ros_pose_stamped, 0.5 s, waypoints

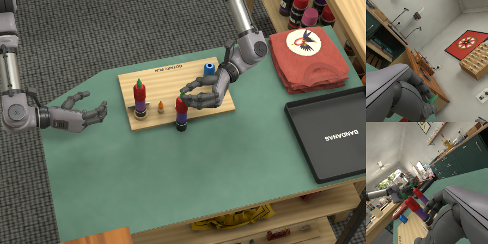R 269 -53 915, -59 78 -23, 80 60 0, 48, tips 15 15 124, 23 79 125, 5 78 125, -11 40 66, -27 38 59. L 347 192 968, -2 -100 -3, -100 2 -6, 7, tips 19 -36 124, 21 -59 126, 5 -56 125, -12 -43 56, -28 -40 51. Base. Camera 1286 -96 2321, -53 16 -83, 25 97 3
right_pose: {position: {x: 0.2693, y: -0.0527, z: 0.9146}, orientation: {x: -0.349, y: -0.702, z: -0.276, w: 0.556}}
right_gripper: {position: 0.0485}
right_thumb: {thumb_x: 0.0150, thumb_y: 0.0150, thumb_z: 0.1242}
right_index: {index_x: 0.0234, index_y: 0.0786, index_z: 0.1253}
right_middle: {middle_x: 0.0050, middle_y: 0.0783, middle_z: 0.1254}
right_ring: {ring_x: -0.0113, ring_y: 0.0405, ring_z: 0.0658}
right_little: {little_x: -0.0271, little_y: 0.0380, little_z: 0.0593}
left_pose: {position: {x: 0.3474, y: 0.1916, z: 0.9676}, orientation: {x: 0.487, y: -0.528, z: 0.502, w: 0.481}}
left_gripper: {position: 0.0066}
left_thumb: {thumb_x: 0.0190, thumb_y: -0.0358, thumb_z: 0.1239}
left_index: {index_x: 0.0214, index_y: -0.0585, index_z: 0.1263}
left_middle: {middle_x: 0.0050, middle_y: -0.0563, middle_z: 0.1246}
left_ring: {ring_x: -0.0118, ring_y: -0.0430, ring_z: 0.0558}
left_little: {little_x: -0.0277, little_y: -0.0401, little_z: 0.0511}
base: {forward: 0.0000, left: 0.0000, turn_left: 0.000}

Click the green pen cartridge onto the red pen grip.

right_pose: {position: {x: 0.2681, y: -0.0533, z: 0.9143}, orientation: {x: -0.349, y: -0.702, z: -0.276, w: 0.556}}
right_gripper: {position: 0.0484}
right_thumb: {thumb_x: 0.0148, thumb_y: 0.0142, thumb_z: 0.1242}
right_index: {index_x: 0.0235, index_y: 0.0786, index_z: 0.1253}
right_middle: {middle_x: 0.0050, middle_y: 0.0784, middle_z: 0.1249}
right_ring: {ring_x: -0.0116, ring_y: 0.0406, ring_z: 0.0653}
right_little: {little_x: -0.0274, little_y: 0.0379, little_z: 0.0593}
left_pose: {position: {x: 0.3452, y: 0.1908, z: 0.9655}, orientation: {x: 0.492, y: -0.528, z: 0.498, w: 0.481}}
left_gripper: {position: 0.0000}
left_thumb: {thumb_x: 0.0183, thumb_y: -0.0620, thumb_z: 0.1122}
left_index: {index_x: 0.0203, index_y: -0.0407, index_z: 0.1192}
left_middle: {middle_x: 0.0050, middle_y: -0.0442, middle_z: 0.1184}
left_ring: {ring_x: -0.0117, ring_y: -0.0431, ring_z: 0.0557}
left_little: {little_x: -0.0275, little_y: -0.0400, little_z: 0.0518}
base: {forward: 0.0001, left: 0.0001, turn_left: 0.000}
